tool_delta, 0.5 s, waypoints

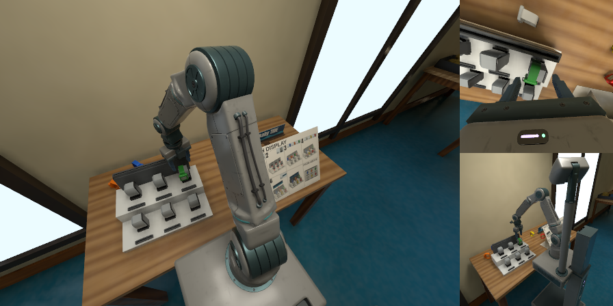R -215 587 469, 0 100 0, 71 0 70, 66. Base. Camera 788, 0 74 67, 100 0 0

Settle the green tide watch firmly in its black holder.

R500493491500500404500 B500500500
